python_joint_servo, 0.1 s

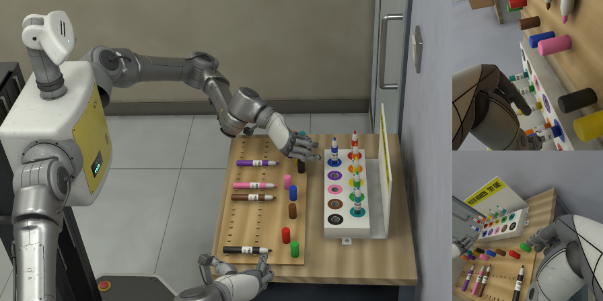R joints 11 72 -5 92 -51 68 -154, 521 -346 177, -27 91 -32, 93 16 -34, 104, tips 9 -10 133, 25 112 135, 6 113 135, -11 113 131. L joints 41 51 -55 121 9 -46 -14, 684 126 90, 88 14 -45, -15 99 0, 19, tips 15 -26 134, 17 -76 135, 7 -47 80, -10 -43 71. Torso joints 659. Base. Camera 708 -1314 1269, -14 77 -63, 99 10 -10
right.servo_j([0.197, 1.250, -0.088, 1.608, -0.888, 1.180, -2.691])
right.gripper.move(0.104)
right.move_thumb(0.009, -0.010, 0.133)
right.move_index(0.025, 0.112, 0.135)
right.move_middle(0.006, 0.113, 0.135)
right.move_ring(-0.011, 0.113, 0.131)
left.servo_j([0.720, 0.885, -0.952, 2.116, 0.156, -0.804, -0.240])
left.gripper.move(0.019)
left.move_thumb(0.015, -0.026, 0.134)
left.move_index(0.017, -0.076, 0.135)
left.move_middle(0.007, -0.047, 0.080)
left.move_ring(-0.010, -0.043, 0.071)
torso.move(0.659)
base.move(0.000, 0.000, 0.000)

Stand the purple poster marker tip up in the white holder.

right.servo_j([0.198, 1.249, -0.089, 1.607, -0.890, 1.179, -2.692])
right.move_middle(0.007, 0.113, 0.135)
left.servo_j([0.828, 0.982, -0.995, 2.201, 0.429, -0.866, -0.202])
left.move_thumb(0.014, -0.026, 0.134)
left.move_index(0.016, -0.076, 0.135)
torso.move(0.660)
